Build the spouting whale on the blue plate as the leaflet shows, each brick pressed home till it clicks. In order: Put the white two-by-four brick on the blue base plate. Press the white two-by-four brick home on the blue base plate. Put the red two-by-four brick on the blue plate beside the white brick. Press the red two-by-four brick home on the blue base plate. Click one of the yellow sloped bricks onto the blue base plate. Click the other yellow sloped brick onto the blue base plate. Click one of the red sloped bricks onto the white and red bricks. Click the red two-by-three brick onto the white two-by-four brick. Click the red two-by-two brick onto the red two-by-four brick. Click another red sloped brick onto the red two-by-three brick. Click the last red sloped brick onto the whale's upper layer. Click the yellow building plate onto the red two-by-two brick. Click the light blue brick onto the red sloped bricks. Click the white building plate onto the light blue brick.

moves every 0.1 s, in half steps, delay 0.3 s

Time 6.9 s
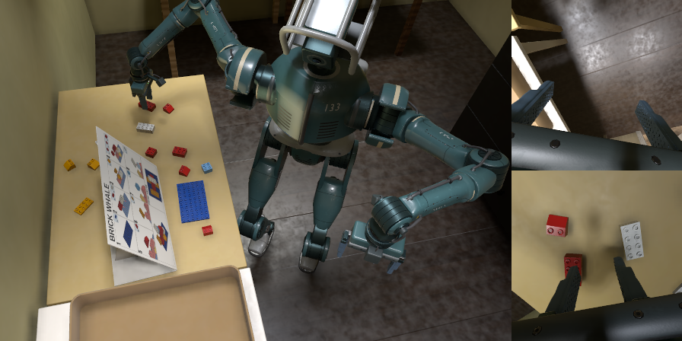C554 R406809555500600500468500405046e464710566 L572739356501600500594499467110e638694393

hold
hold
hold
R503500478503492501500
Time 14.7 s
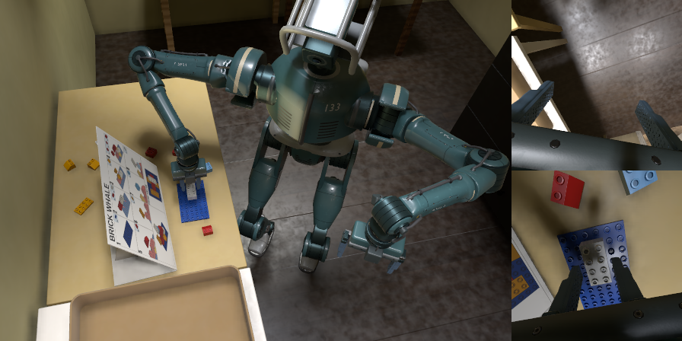C554 R457814458500600500598500519041e422726516 L572739356501600500594499467110e638695393

hold
hold
hold
hold
hold
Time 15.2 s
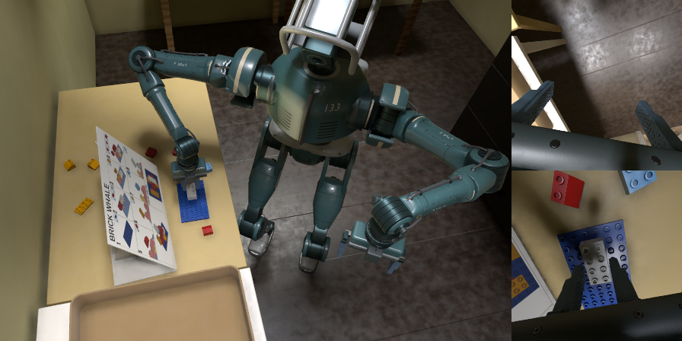C554 R457814458500600500598500519025e422726516 L572739356501600500594499467110e638695393

hold
R500506500
R500514500
R500520500
R500524500
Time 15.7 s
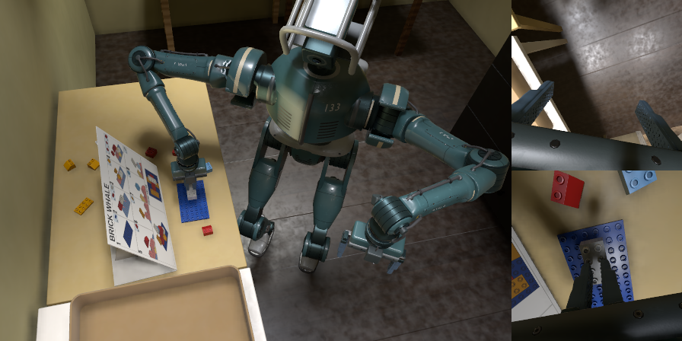C554 R457815458500600500598500519013e422726516 L572739356501600500594499467110e638695393

R500532500
R500532500
R498532501
hold
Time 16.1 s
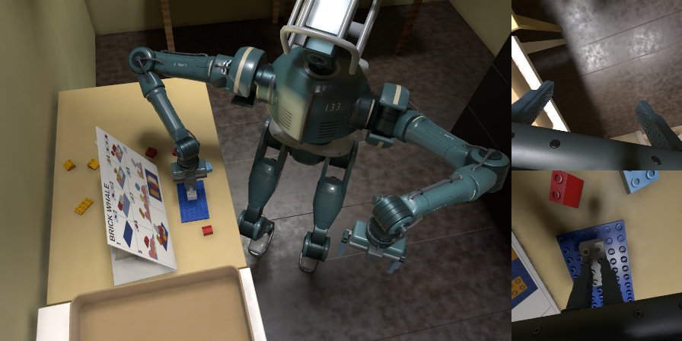C554 R457816458499600500598501519012e422727515 L572739356501600500594499467110e638694393

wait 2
R498534501
R498536501
R498538501
hold
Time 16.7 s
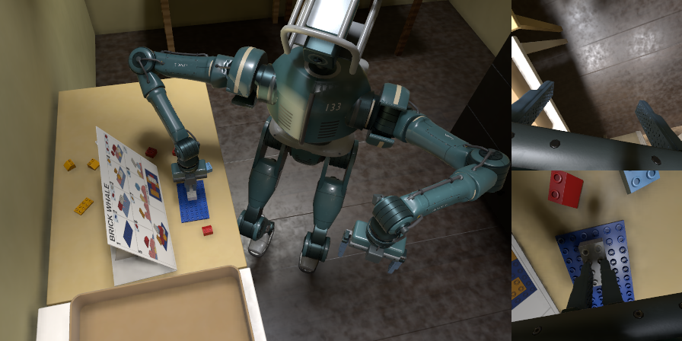C554 R457816458500600500598500519012e422727515 L572739356500600500594500467110e638695393

R498540501
hold
hold
R498538501501500497500
R498536501501500496500
R500536500500500494500
R500534500500500494500
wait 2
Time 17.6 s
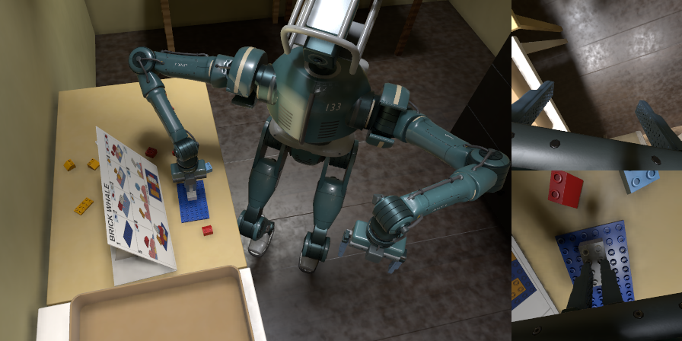C554 R457816458502600500598498519012e422727515 L572739356501600500594500467110e638695393

R500518500
R497500503501502496500
R491480518500510500500
R482464540498522507533
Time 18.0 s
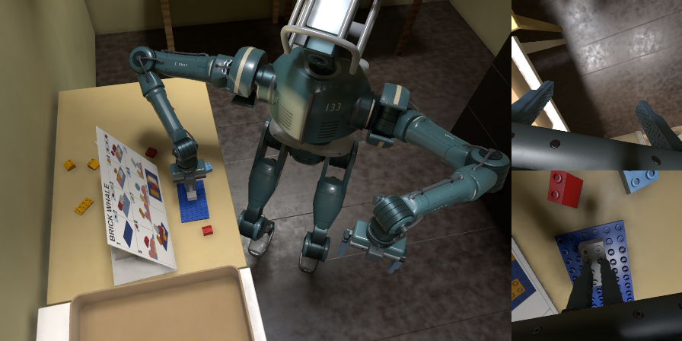C554 R457816458502600500598498519013e422727516 L572739356501600500594499467110e638695393

R468472579499540504500
R456492611501558502500e555446616
R451504627500566500500e574442622
R453506626497568499500e584442608
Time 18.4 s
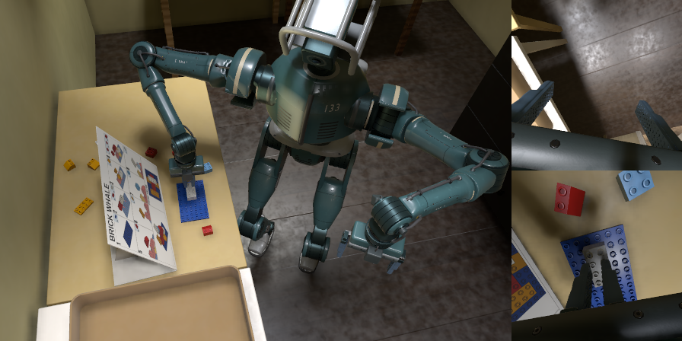C554 R454811464500600500600500508023e426721527 L572739356501600500594499467110e637695393

R451504627500568500500e587442591
R449504628502568499500e584450572
R449506628502568499500e579458557
R451506627500568500500e562454533
